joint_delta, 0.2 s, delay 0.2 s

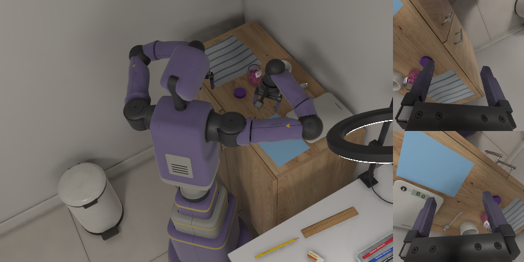R joints 98 84 -68 130 114 -103 55, 247 -232 203, -6 16 -98, 9 98 16, 68. L joints 105 24 -76 115 106 -101 100, 287 18 211, -2 -1 -100, -12 99 -1, 68. Torso joints 315. Camera -768 -455 1463, 54 27 -80, 29 -95 -13

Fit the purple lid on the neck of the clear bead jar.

R418466449359534626441500 L508492448448490548556500 T501
